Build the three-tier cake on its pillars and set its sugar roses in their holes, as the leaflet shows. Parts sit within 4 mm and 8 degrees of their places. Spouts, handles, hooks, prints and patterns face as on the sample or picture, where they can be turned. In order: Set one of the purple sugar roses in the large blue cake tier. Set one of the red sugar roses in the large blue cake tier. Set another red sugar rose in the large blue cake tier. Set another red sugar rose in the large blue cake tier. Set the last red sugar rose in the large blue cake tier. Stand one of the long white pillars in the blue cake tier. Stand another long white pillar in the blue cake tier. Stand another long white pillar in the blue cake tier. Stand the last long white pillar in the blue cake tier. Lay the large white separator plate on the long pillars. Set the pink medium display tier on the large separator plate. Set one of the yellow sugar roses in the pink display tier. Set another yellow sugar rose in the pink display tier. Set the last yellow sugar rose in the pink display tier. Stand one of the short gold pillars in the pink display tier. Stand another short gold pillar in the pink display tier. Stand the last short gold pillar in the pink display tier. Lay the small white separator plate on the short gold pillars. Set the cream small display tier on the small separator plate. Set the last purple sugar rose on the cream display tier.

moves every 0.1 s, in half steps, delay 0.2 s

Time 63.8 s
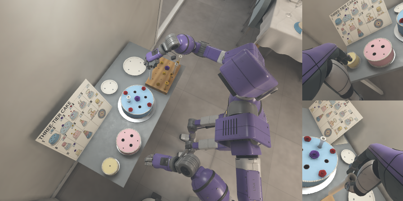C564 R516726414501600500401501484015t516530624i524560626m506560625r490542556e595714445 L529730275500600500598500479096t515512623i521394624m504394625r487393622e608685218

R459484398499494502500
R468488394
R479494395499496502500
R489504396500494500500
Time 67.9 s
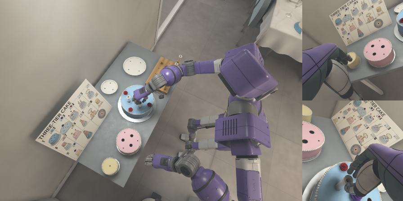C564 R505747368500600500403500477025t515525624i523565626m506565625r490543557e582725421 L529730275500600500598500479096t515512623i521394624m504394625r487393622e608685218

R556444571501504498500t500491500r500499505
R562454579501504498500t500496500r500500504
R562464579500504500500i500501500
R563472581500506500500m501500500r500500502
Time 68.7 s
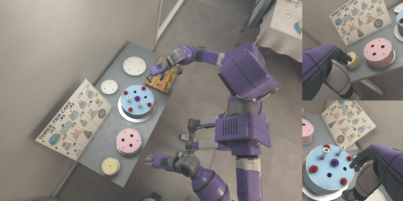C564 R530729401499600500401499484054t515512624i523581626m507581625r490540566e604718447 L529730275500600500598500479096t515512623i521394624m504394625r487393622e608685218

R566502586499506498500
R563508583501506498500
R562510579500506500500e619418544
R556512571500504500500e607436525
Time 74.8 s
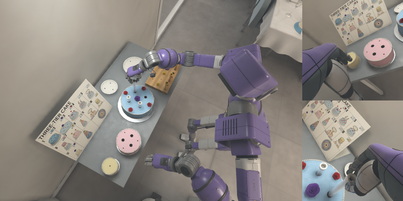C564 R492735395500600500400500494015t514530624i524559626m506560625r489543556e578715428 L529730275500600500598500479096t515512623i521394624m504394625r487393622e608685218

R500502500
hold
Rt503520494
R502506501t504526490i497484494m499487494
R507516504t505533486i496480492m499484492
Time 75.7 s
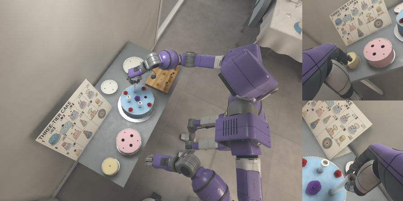C564 R493740395499600500400499494014t516530624i522560626m506559625r489543556e581718429 L530730275500600500598500479096t515512623i521394624m504394625r487393622e608685218

R502572501t502534485m498485493
R502564501
R502550501i499480492m498486494
R502530501
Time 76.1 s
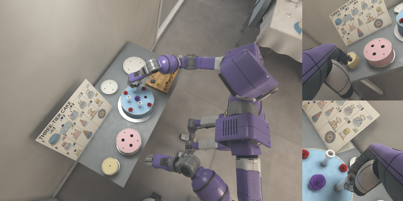C564 R494753395500600500400500494015t517529624i520560626m506558624r489543556e584723428 L530730275500600500598500479096t515512623i521394624m504394625r487393622e608685218

R502514501t500534486
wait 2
R501508502t499521493i500487495m501492496
R501506502t500504499i500498499m500498499
R502504501t500499500i500501500m500501500
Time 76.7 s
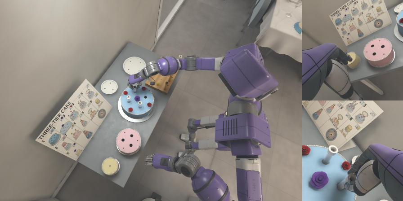C564 R494755395499600500400499494014t516530624i521560626m504558625r489543556e585723427 L530730275500600500598500479096t515512623i521394624m504394625r487393622e608685218

R502500501t500499500i499502500m499501500
R500482500t500499500i499502500m500502500
R501458502t500498500i499502500m500502500
R511430511500502500500t499494499i500508499m501508500r500499503
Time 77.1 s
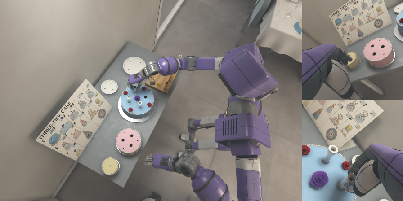C564 R494755395500600500400500494019t517527624i521563626m504560625r489543556e585723427 L529730275500600500598500479096t515512623i521394624m504394625r487393622e608685218

R527414524500504500500t499490499i502512499m501513500r500499505e499470533
R543416539500506500500t499486500i502516500m501517501r501499505
R556430552500508500500t499490500i502512500m501513500r501499506
R565444559500508500500i502506500m501508500
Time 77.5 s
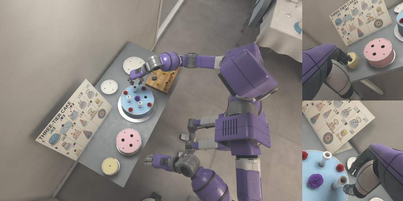C564 R498740399500600500400500496037t516520624i521572625m505571625r489542559e585718434 L529730275500600500598500479096t515512623i521394624m504394625r487393622e608685218

R572456563501508498500r500499504
R577466568501510498500
R577474568499510498500
R579482569499508498500
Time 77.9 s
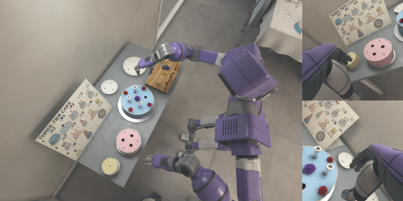C564 R512728412499600500400499502054t515512624i524581625m506581625r490541565e597715446 L529730275500600500598500479096t515512623i521394624m504394625r487393622e608685218

R578488571501510498500
R582494574501510498500
R582500574501510498500
R577506568500510500500
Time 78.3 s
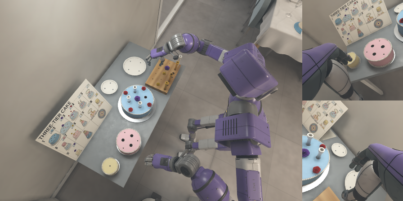C564 R530724427499600500400499510054t515512624i524581625m506581625r490540566e616710457 L529730275500600500598500479096t515512623i521394624m504394625r487393622e608685218

R572510565500508500500e608460523
R572514565501508498500e598498499
R574520565501508498500e585536475
R577528568499510498500
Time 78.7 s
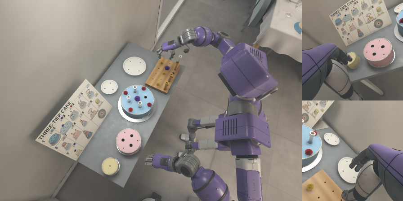C564 R546725442499600500401499516054t515512624i524581625m506581625r490540566e639704461 L529730275500600500598500479096t515512623i521394624m504394625r487393622e608685218

R580534571501510498500
R578542571501510498500
R574548565501510498500
R568560562501508498500
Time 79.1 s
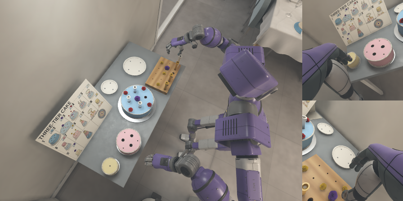C564 R562731456499600500403499523054t515512624i524581625m506581625r490540566e656715451 L529730275500600500598500479096t515512623i521394624m504394625r487393622e608685218

R558566553501508498500
R540564536
R519552515
R505532503
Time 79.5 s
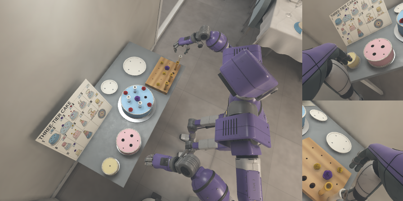C564 R576744468500600499404500529054t515512624i524581625m506581625r490540566e666722441 L529730275500600500598500479096t515512623i521394624m504394625r487393622e608685218

R500512500
hold
hold
R500518500t500503501i500498500m500499500
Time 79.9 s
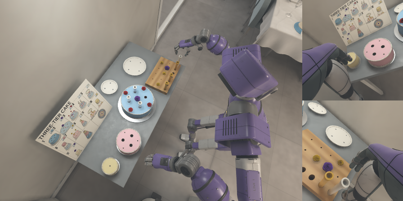C564 R578750469500600500404500529054t515512624i524581625m506581625r490540566e667723439 L529730275500600500598500479096t515512623i521394624m504394625r487393622e608685218

R501534498t500509501i500493500m500493500
R501536498t500513500i500488500m500488500
R500526500t500512500i500488500m500488500
R500514500t500511500i500487500m500488500
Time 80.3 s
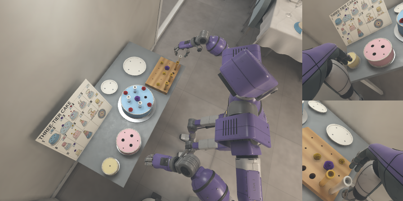C564 R578754469500600500404500529045t515517625i524577626m506577625r490540566e668725437 L529730275500600500598500479096t515512623i521394624m504394625r487393622e608685218

Rt500510500i500487500m500488500
Rt500510500i500494500m500490500
R500496500t500500499m500499500
R500480500t501508497i499496498m500498498r500500499
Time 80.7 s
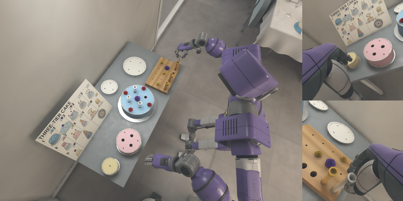C564 R578757469500600500404500529018t515529625i524561626m506562626r490540566e668725437 L529730275500600500598500479096t515512623i521394624m504394625r487393622e608685218

R500462500t501515494i498492497m500494496r500500497
R494448500t502521493i498490496m500491496
R482440497r500500497
R453440489500494500500i498489496r500500497
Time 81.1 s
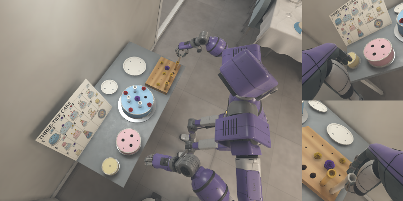C564 R578753469500600500404500529017t515530624i524561626m506562625r490540565e667724438 L529730275500600500598500479096t515512623i521394624m504394625r487393622e608685218

R425444480500490500500
R407454469500488500500r500500497
R405460462500486500500
R407464454499486502500i499490497r500501497
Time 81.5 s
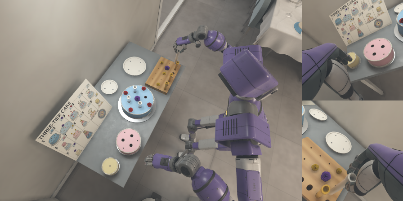C564 R566739466500600500403500524016t515530624i524560625m507562625r490540560e655716451 L529730275500600500598500479096t515512623i521394624m504394625r487393622e608685218

R410468449499486502500e419458538
R414472442499486502500e415472525
R416472436499486502500t503519494m499491496r500501499e408490511
R422476429499484502500e403512493
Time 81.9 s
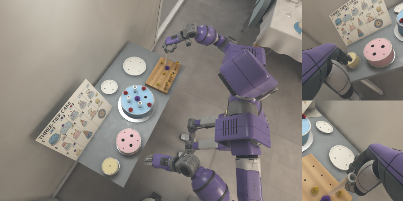C564 R546732456501600500401501514015t515531624i525560625m507562625r490541557e637707460 L529730275500600500598500479096t515512623i521394624m504394625r487393622e608685218

R424476420499484502500
R432476413499484502500r500501499
R439478411499484502500
R444480406499484502500
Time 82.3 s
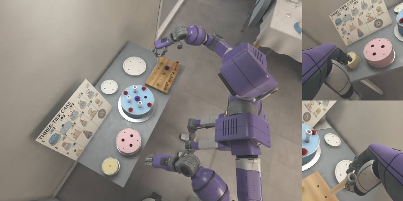C564 R529727440501600500400501503015t515531624i525560625m506562625r490542556e616710457 L529730275500600500598500479096t515512623i521394624m504394625r487393622e608685218

R452484402499484502500
R459488398500484500500
R466490396500486500500
R475492394499486502500
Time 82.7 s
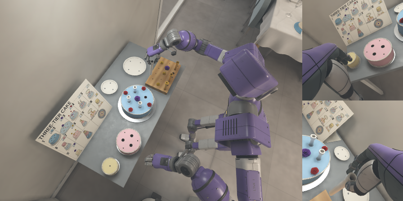C564 R518723420500600500400500491015t515531624i525560625m506562625r490543556e598712448 L529730275500600500598500479096t515512623i521394624m504394625r487393622e608685218

R483498394499486502500
R491510396498488499500
R496520406498490499500
R501530436499494502500
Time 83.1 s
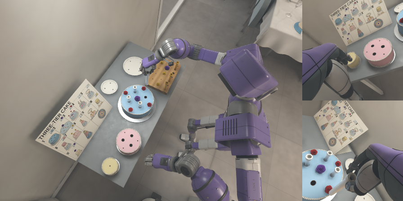C564 R513722397500600500402500481015t515531624i525560625m506562625r490543556e586714438 L529730275500600500598500479096t515512623i521394624m504394625r487393622e608685218

R502536469t504519494i497489496
R502524492
R500508500
hold
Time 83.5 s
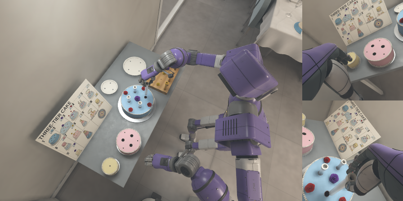C564 R513728386500600500403500477015t515531624i525560625m506562625r490543556e585718434 L529730275500600500598500479096t515512623i521394624m504394625r487393622e608685218

R500500500
R500502500
R501516496
R502528494
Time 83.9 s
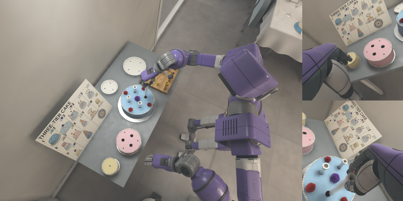C564 R513729386499600500403499477015t516531624i524561625m506561625r490543556e586718434 L529730275500600500598500479096t515512623i521394624m504394625r487393622e608685218

R501528496
R499520498
R500516500
R500512500
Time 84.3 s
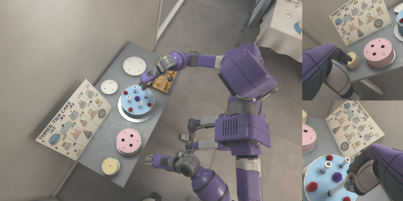C564 R513734385499600500403499477015t516531624i524561625m506561625r490543556e587721433 L529730275500600500598500479096t515512623i521394624m504394625r487393622e608685218

R500506500
hold
hold
hold
R499512504t502523492i498487495m500490496
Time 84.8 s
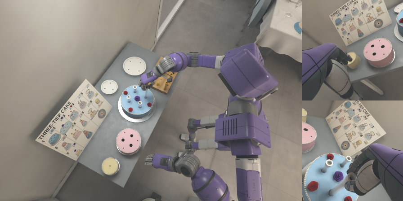C564 R513736385499600500403499477015t516531624i524561625m506561625r490543556e588722433 L529730275500600500598500479096t515512623i521394624m504394625r487393622e608685218

R500528506t503531487i497482493m500486494
R500548506501500498500t504533486
R501564504m499485493
R501572502i496482493
R502574501
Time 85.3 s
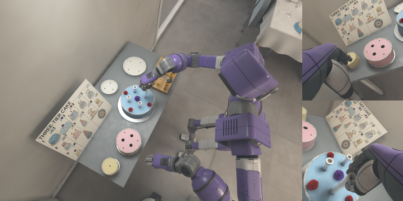C564 R513741386499600500403499477014t515531624i525560625m507561625r490543556e591724433 L530730275500600500598500479096t515512623i521394624m504394625r487393622e608685218

R502564501
R501552502
R501536502
hold
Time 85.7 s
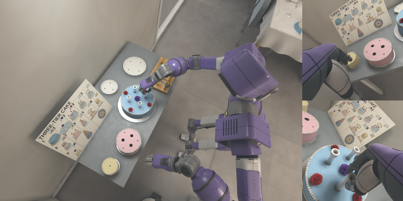C564 R513753386499600500403499477014t515531624i525559625m506561624r490543556e595728432 L530730275500600500598500479096t515512623i521394624m504394625r487393622e608685218

R502512501
hold
Rt504526490i497487495m499489495
R502508501t501509498i499495499m500496499
R502504501t500499500i500501500m500501500
Rt500499500i500501500
